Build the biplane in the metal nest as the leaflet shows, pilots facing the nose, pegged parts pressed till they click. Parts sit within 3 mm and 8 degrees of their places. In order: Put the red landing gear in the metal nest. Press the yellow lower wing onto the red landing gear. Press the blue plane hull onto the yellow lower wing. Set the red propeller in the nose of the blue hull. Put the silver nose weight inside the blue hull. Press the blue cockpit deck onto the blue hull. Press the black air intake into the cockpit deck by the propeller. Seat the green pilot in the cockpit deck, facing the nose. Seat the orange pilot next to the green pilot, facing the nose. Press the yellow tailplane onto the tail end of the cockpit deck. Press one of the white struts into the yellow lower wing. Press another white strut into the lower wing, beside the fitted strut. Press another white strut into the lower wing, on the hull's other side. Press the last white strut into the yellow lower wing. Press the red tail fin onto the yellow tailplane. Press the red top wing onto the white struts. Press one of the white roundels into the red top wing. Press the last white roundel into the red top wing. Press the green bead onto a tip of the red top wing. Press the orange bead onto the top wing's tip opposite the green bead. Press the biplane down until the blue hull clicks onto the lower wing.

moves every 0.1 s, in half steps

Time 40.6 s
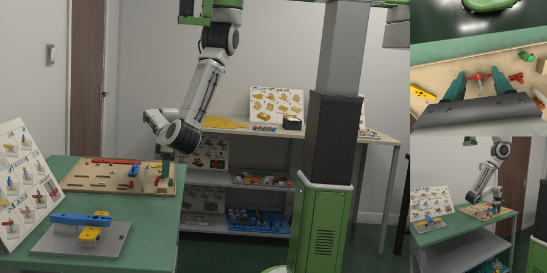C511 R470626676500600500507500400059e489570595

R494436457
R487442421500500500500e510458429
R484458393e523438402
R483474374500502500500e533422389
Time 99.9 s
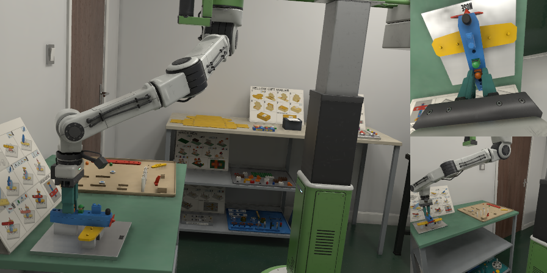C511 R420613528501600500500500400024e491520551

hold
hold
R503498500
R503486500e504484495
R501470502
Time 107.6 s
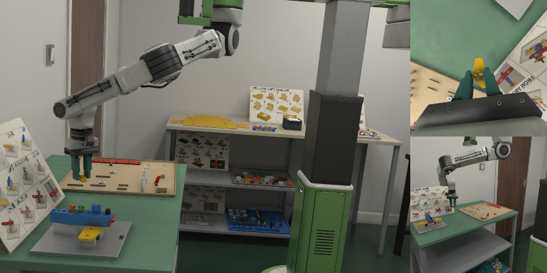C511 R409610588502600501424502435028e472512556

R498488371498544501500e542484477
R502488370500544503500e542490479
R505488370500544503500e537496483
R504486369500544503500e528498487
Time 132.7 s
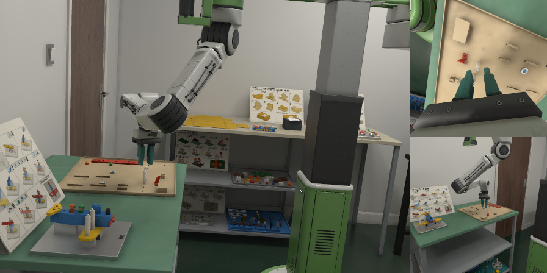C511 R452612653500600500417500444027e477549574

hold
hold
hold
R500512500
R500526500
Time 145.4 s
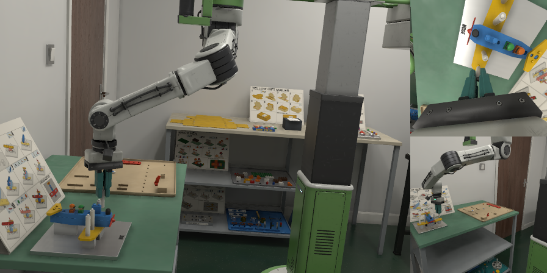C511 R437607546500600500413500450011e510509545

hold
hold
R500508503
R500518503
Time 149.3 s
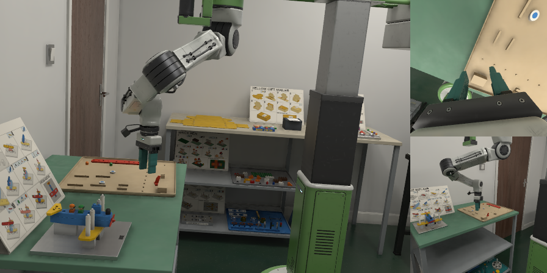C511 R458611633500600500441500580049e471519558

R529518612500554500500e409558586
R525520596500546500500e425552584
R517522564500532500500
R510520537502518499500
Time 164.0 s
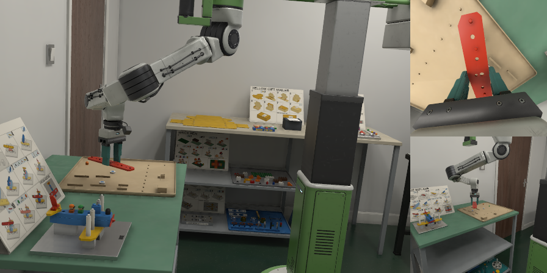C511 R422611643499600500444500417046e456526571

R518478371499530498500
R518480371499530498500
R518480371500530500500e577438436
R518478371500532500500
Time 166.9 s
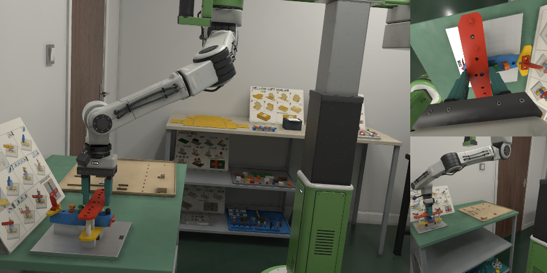C511 R438607528501600500400501498046e509511545

R500514500
R501518502
hold
hold
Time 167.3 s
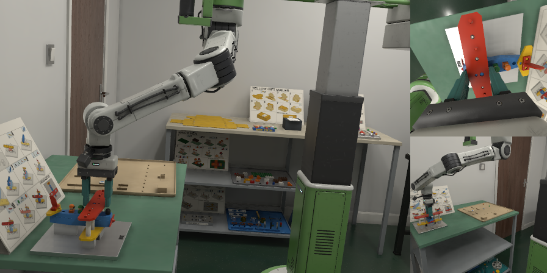C511 R438607528501600500400501498046e509512546

R501508502499502498500
R501502502499504498513
R501500502
hold
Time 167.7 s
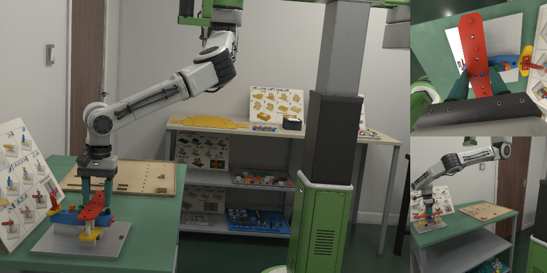C511 R438607528501600500400501499046e509511546

R501500502502500499500
hold
hold
R498498501
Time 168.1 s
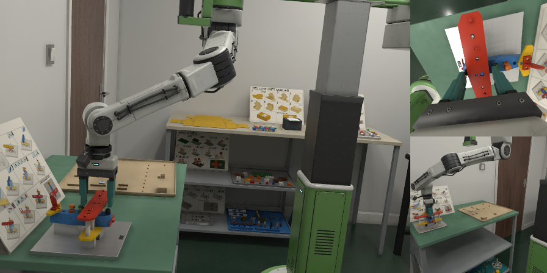C511 R438607528501600500400501499059e509512546

R498486501
R499472508500500500478e504474495
R497472540
R492484577
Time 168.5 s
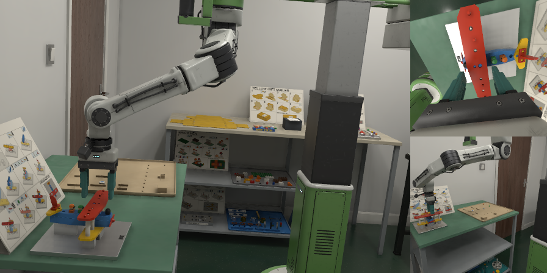C511 R437603533501600500400501499058e509508545

R488500610500498500500
R486508624e478498501
R483516631500498500500e465502503
R485518632e459508505
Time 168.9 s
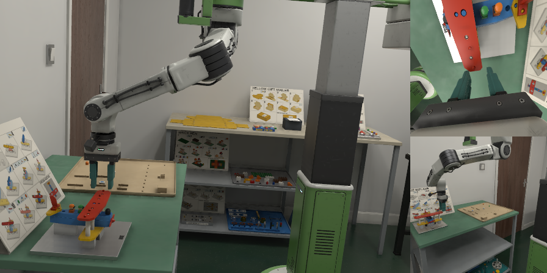C511 R434605559501600500400501498037e506507545

R485520632e453522510
R486518631500498500500e443526514
R485518632e439530517
R485518632503498500500e433534524
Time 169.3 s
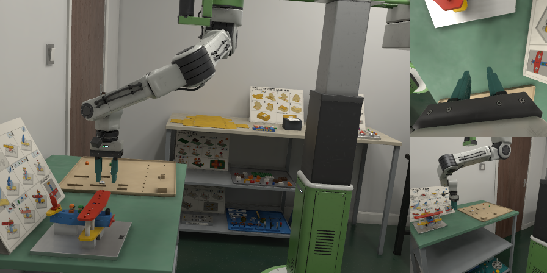C511 R431609587501600500400501497037e495512548

R485520632503498500500
R483518631500498500500
R482518632500498500500
R478518630500498500500
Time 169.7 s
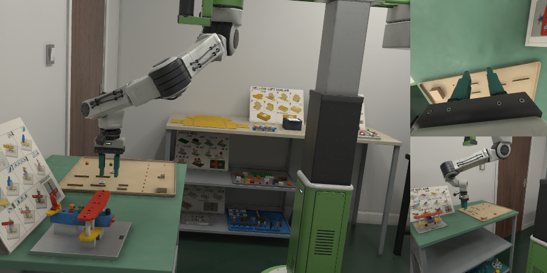C511 R427613615501600500400501495037e479521555

R472520629500498500500
R464520625e411542575
R453522608500498500500e418534577
R447522588
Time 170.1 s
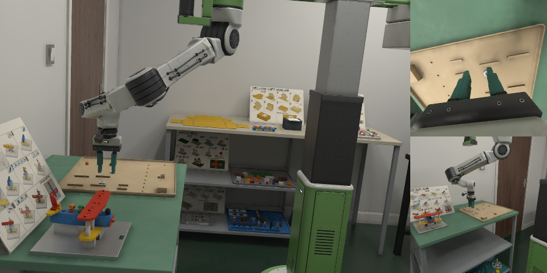C511 R418618639501600500400501494037e460530571

R461524555
R479526525501500502500
R490516507
hold
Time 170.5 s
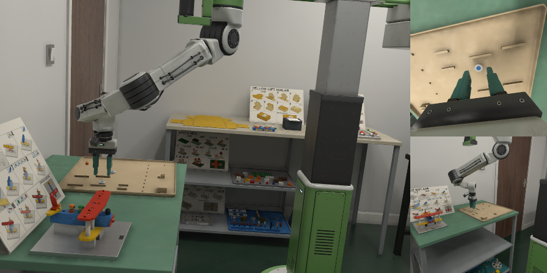C511 R414622645501600500400501493037e455534579

hold
hold
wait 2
R500500497
hold
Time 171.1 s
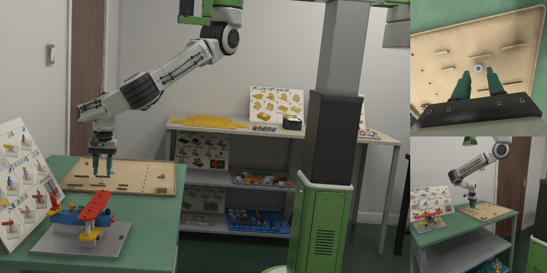C511 R414622644500600500400500493037e455534578

hold
hold
R500508500
R500520500
R501532502
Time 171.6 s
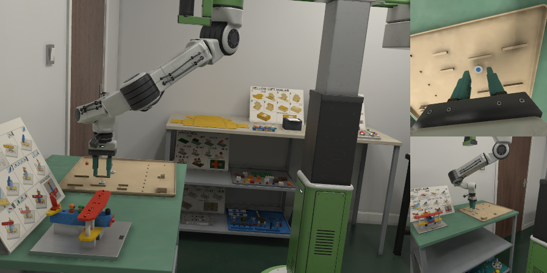C511 R414624644500600500400500493037e455535579

R503536500
R502530499
R500520500498500501463
hold
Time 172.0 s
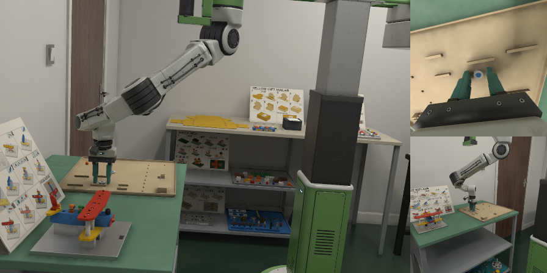C511 R414630644500600500400500493037e456539581

R500502500
hold
hold
hold
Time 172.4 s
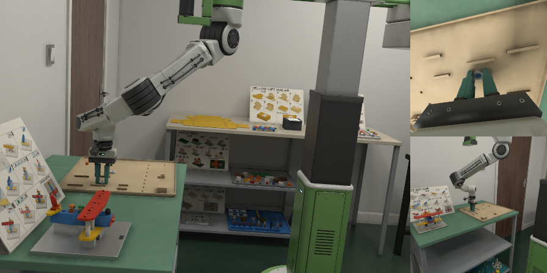C511 R414631644500600500400500493021e456539581

hold
hold
R500496500
R500486500
R499472496
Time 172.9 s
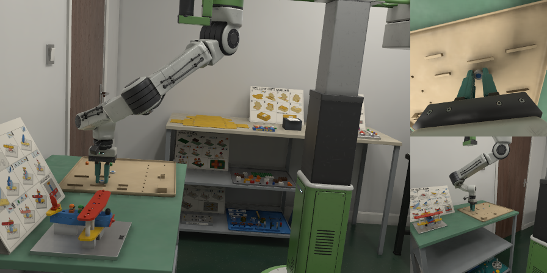C511 R414629644500600500400500493021e456538581

R497460472
R492452444
R485456412e528456443
R483464391502502499500e537454439
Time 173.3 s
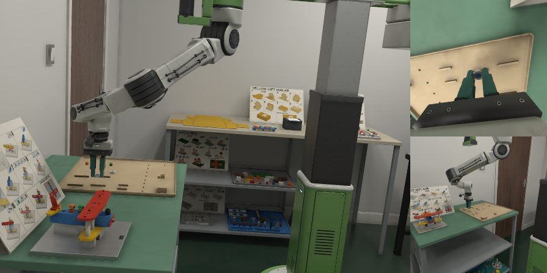C511 R412620630500600500400500494021e459532572

R489468379
R498470378500502500500
R507470376
R514470376e564460449
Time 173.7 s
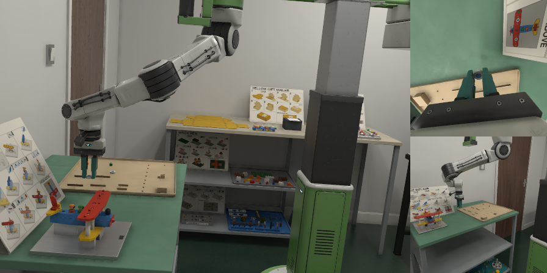C511 R412613604500600500400500495021e471524560

R521470379500502500500
R525470381
R528470381500502500500
R532470381e567466469
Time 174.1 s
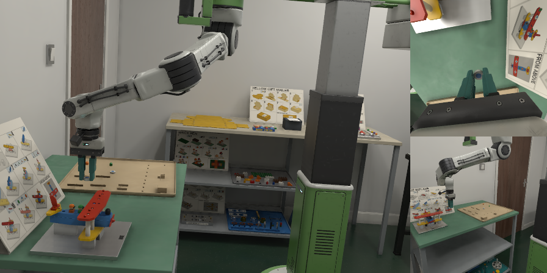C511 R417607579500600500400500496021e486516551

R536472383e563466474
R536470383500502500500
R534470384
R535470381
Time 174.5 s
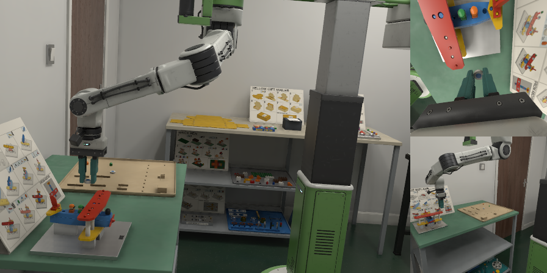C511 R424601554500600501400500497021e499510546

R535472381497502500500e540482491
R535472381e534480493
R536474383e528484494
R534480384500502500500e520494498
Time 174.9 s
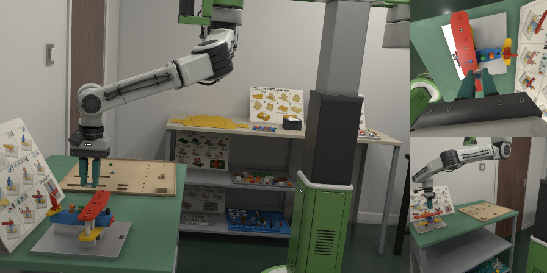C511 R432595529500600500400500498021e507507545

R531500396e508508501
R527520414e495518504
R517530448
R506530478
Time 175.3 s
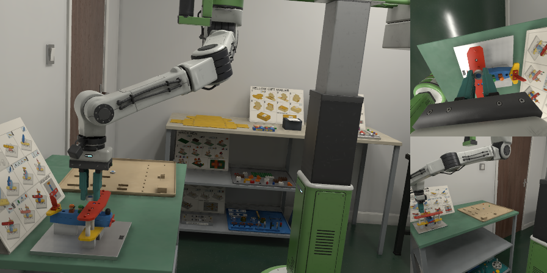C511 R437599514500600500400500499021e507510545

R499518496
hold
hold
R501500502
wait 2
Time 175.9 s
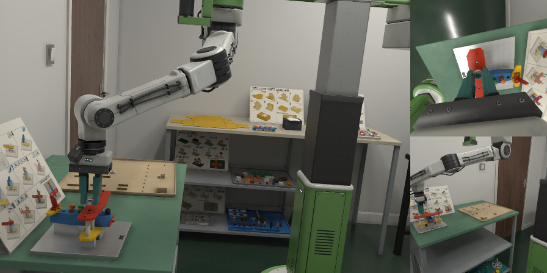C511 R437601513500600500400500499021e506511546

hold
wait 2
R498508501
R498516501
R498518501
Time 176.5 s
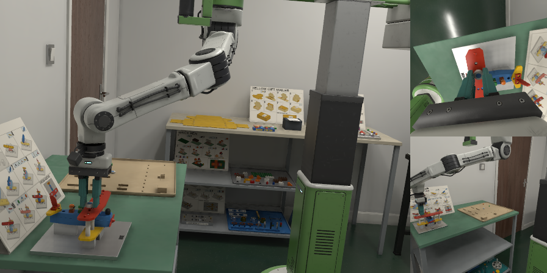C511 R436603514500600500400500499021e506513546

R500514500497500500500
R500514500
R500514500
R500516503
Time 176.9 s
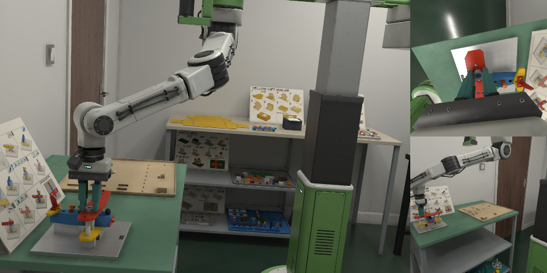C511 R436606513500600499400500499021e505514547

R500514503
R500514503
hold
hold
R501508504
